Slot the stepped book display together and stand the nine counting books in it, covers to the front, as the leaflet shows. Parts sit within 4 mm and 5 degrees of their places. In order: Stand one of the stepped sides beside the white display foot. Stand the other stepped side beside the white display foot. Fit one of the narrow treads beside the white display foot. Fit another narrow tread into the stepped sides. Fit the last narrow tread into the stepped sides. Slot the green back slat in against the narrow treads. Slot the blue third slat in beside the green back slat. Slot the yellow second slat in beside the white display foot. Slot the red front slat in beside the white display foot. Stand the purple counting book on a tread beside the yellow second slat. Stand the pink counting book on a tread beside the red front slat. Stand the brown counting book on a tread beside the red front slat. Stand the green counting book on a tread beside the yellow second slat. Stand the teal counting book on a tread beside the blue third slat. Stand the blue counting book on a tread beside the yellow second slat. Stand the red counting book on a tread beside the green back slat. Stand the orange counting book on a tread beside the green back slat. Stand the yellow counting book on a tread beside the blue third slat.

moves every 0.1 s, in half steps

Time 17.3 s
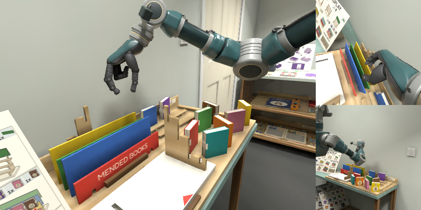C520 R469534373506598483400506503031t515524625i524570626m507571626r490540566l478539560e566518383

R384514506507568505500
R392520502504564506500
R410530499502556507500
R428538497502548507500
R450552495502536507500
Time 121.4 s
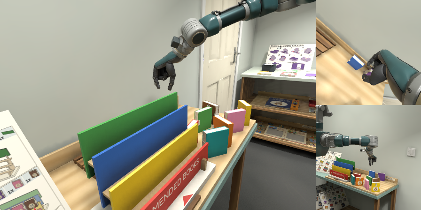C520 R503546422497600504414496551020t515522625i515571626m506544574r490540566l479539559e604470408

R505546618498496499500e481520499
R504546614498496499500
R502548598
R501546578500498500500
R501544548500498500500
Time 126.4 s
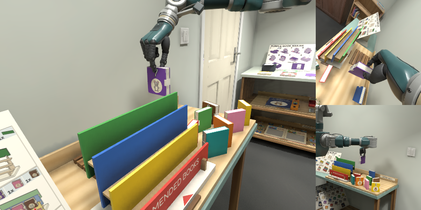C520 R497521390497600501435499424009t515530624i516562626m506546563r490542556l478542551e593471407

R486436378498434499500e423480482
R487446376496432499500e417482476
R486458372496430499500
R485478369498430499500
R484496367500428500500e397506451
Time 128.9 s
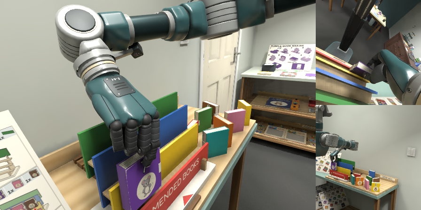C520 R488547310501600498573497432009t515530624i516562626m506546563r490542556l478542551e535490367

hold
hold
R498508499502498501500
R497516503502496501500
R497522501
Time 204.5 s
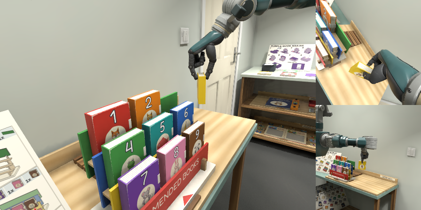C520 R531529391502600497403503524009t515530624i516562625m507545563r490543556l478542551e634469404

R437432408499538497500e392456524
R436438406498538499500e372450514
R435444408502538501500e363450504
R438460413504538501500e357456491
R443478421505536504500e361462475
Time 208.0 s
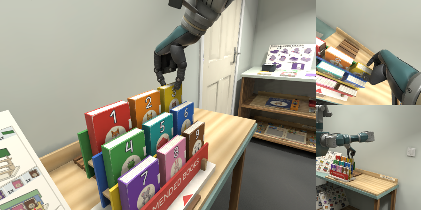C520 R504527359500600501426499567016t515525624i515568625m506544568r490540560l478541554e578461402

R514434497m500500503r500500503l501498505
R529424498t500497500i499503500m500500502r500500502l500500503e534456501
R539420500t500491500i499509500m500500502r500500502l500500503
R542424502t500486500i500514500r500500502
R536444501t500487500i500513500m500500502r500500502
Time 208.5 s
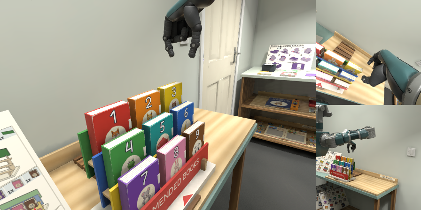C520 R513508360500600501426499567031t515515624i515579625m506544571r490540564l478539559e587452403

R524464499501500498500m500500503r500500502l501500501
R512484498r500500502
R503498497
hold
hold
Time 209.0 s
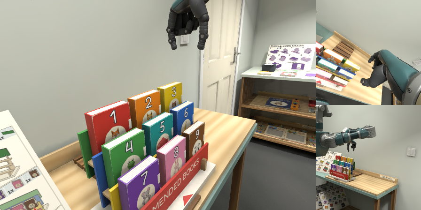C520 R515505360501600501426499567039t515510624i515584625m506544574r490540566l479539560e591450403

hold
hold
R500500496
hold
hold
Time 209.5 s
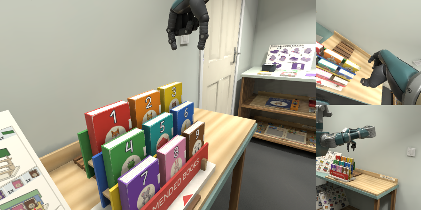C520 R515505360501600501426500567039t515509624i515584625m506544574r490540566l479539560e590450403

hold
hold
hold
hold
hold
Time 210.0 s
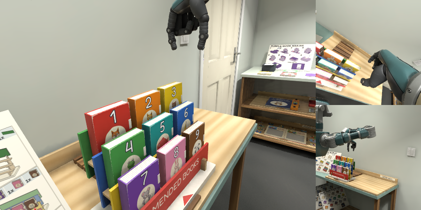C520 R515505360501600501426500567039t515509624i515584625m506544574r490540566l479539560e590450403

done
